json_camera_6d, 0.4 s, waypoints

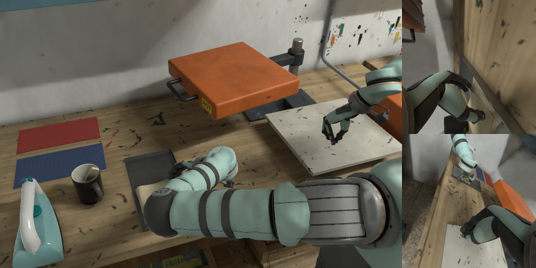R 368 17 1042, 11 81 58, -95 -8 29, 0, tips 10 36 103, 19 41 105, 4 43 105. L -75 151 1120, -61 73 32, 33 60 -73, 55, tips 12 -6 104, 18 -74 105, 4 -73 105. Camera 832, -1 -79 -61
{"right": {"position": [0.368, 0.017, 1.042], "rotation": [-0.282, 0.586, -0.760, -0.953, -0.080, 0.292], "gripper": 0.000, "thumb": [0.010, 0.036, 0.103], "index": [0.019, 0.041, 0.105], "middle": [0.004, 0.043, 0.105]}, "left": {"position": [-0.075, 0.151, 1.120], "rotation": [0.719, 0.337, 0.608, 0.334, 0.599, -0.728], "gripper": 0.055, "thumb": [0.012, -0.006, 0.104], "index": [0.018, -0.074, 0.105], "middle": [0.004, -0.073, 0.105]}}

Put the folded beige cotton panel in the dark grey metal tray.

{"right": {"position": [0.368, 0.017, 1.042], "rotation": [-0.282, 0.586, -0.760, -0.953, -0.080, 0.292], "gripper": 0.000, "thumb": [0.010, 0.038, 0.103], "index": [0.019, 0.040, 0.105], "middle": [0.003, 0.042, 0.105]}, "left": {"position": [-0.077, 0.158, 1.124], "rotation": [0.719, 0.337, 0.608, 0.334, 0.599, -0.728], "gripper": 0.056, "thumb": [0.012, -0.005, 0.104], "index": [0.018, -0.074, 0.105], "middle": [0.004, -0.073, 0.105]}}
